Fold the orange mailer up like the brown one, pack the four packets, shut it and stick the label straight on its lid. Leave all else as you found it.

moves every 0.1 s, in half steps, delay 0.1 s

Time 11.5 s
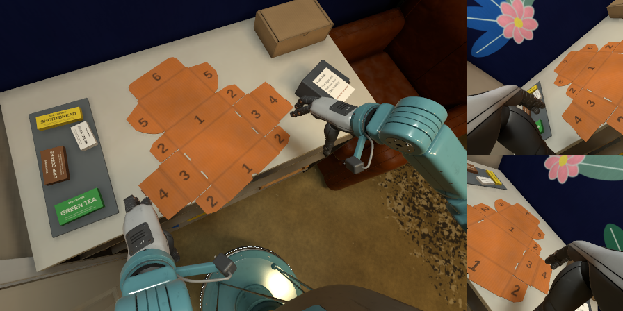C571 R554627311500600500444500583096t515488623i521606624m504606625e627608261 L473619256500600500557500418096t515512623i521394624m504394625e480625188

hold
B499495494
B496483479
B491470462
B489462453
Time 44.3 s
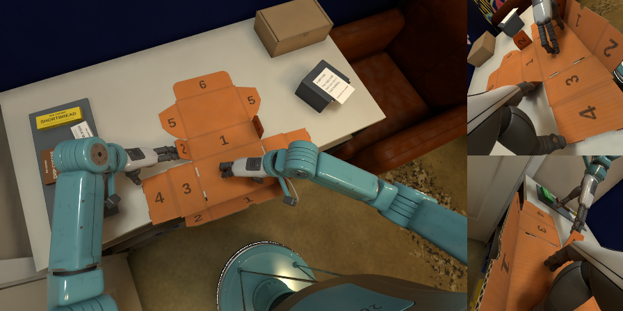C571 R518671293499600501402499519092t516493625i521600626m505599625e610636269 L453662293480597484425474439096t524475624i530356596m504347602e450611219

L545506523i492502503
Ri500503498m499504502 L544516521i492502502
Ri500504498m499505502 L537524517i499500500m501499498
Ri500504497 L527526513i503499499m501498498
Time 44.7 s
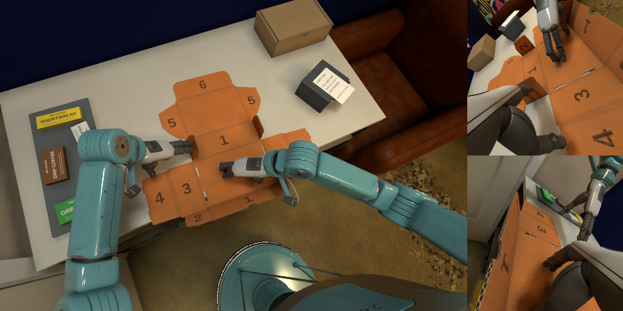C571 R518671293498600501402498519090t516493624i521598627m504599625e610636269 L463663297480597484425474439096t524475624i522358599m504348603e455612223

Ri500505497m499506501 L520528511i505499498m501497496
Rt499502501i500502499 L516528510m500497496
Rm499507500 L510518507m500498498
Rt499501500i500499501 Lm499500500
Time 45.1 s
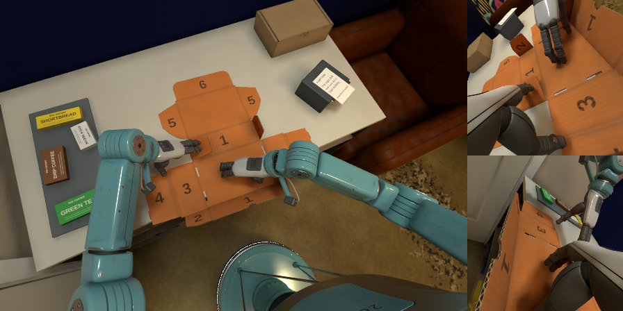C571 R518671293498600501402498519092t515494625i521602624m504599626e610636269 L467668299480597484425474439096t524475624i526357597m505345600e457613224

Rm498508500 Lm499503504
Lm499505507
Rt499500500m498508500 Lt500501500m499506508
Rm499509500 L497502500t500501501m499507508
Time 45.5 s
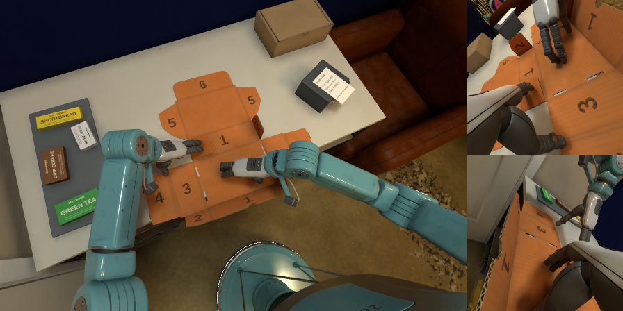C571 R518671293498600501402498519091t515494625i521601625m504599625e610636269 L468668300480597484425475439096t524475624i526357597m504346601e458614225

Rt500499500 Lt500502501m500505506
Lm501498497
Lt500499500m502494491
Lt500498499m503494491
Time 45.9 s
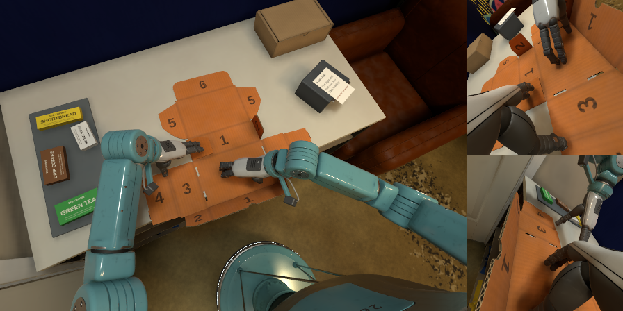C571 R518671293498600501402498519094t515493625i521601625m504603625e610636269 L467668299480597484425475439096t524477625i526357597m504349605e458614224

Lm503494490e514510503
Rt500499500 Lm501495493e527520504
Rm499504501 Lm499498499e533524504
Rm499503501 Lm497506509e531522506
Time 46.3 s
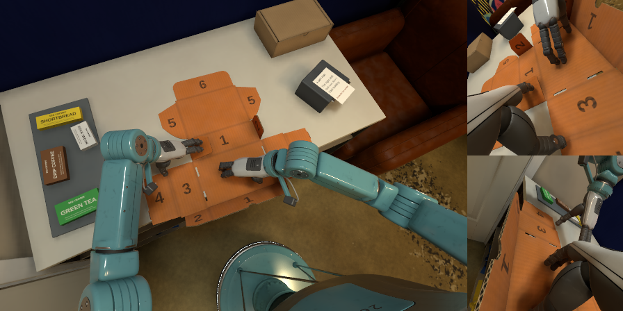C571 R518671293498600501402498519094t515493625i521601625m504604625e610635269 L467669299480597484425475439096t523475624i526357597m506342594e462617225

Lm496506509e531518506
Rt500501500i500498500m500500501 Lm496507510
Rt500506501i500495501m500498500 Lt500502501m497508509
Rt500508502i500494502m500496501 L499502501499500501500t500503501m499508509
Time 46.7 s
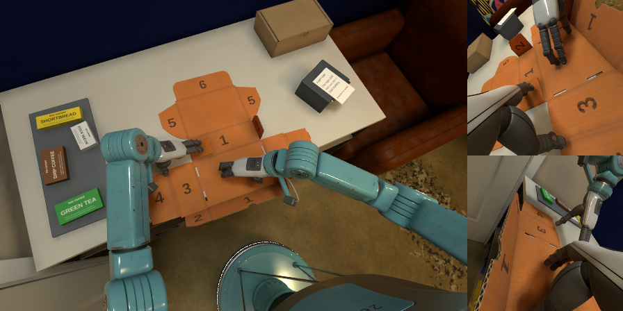C571 R518671293498600501402498519093t515493625i521600625m504603625e610635269 L467668299480597484425475439096t523475624i526357597m502347603e466619225

R504518499t500507501i500497501m500496500 Lm502501501
Rt500505501i500500501m500497501 Lt499500500m505493492
Rt500505501m500496501 L497502500t500498499m508493491
Rt500504501m500497501 L497472494t501497499m509493491
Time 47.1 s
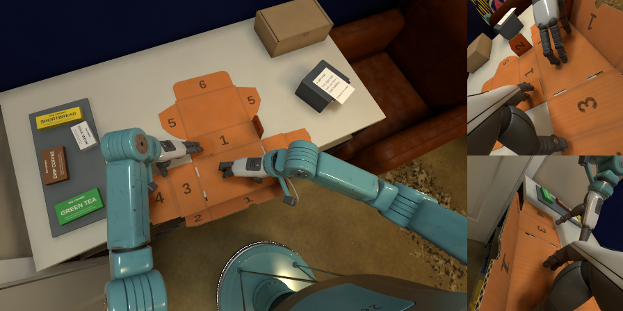C571 R518671293499600501402499519091t515494625i521597626m504604625e610635269 L467668299480597484425475439096t523478625i526357597m503351607e466619225

Rt500503501i500501500 L496432487m506494491
L493410482m500494491
Rt500504501i500499500m500496501 L492408477m495495493e482492496
Rt500508501i500498500m500495501 L487428453500498500500m494498497
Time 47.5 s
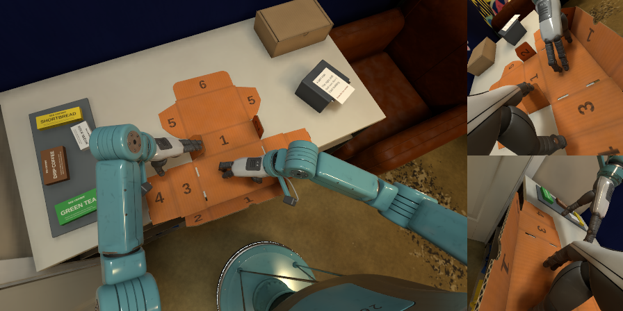C571 R518671293499600501402499519091t515494625i521598627m504604625e610635269 L466657297480597484425474439096t524475624i526357597m511345600e463618224

Rt500512502i500495501m501494501 L485456422500496500500m496500499e458516441
R504502499t500511502 L482482394499494499500m498500500e431510402
R504484499499498496500t500508501i500498500m500495501 L486498376499494499500t500501500e421502378
R496480510500472497500t500501500i500500499m500498501 L495506367499494499500t500501501e439506368
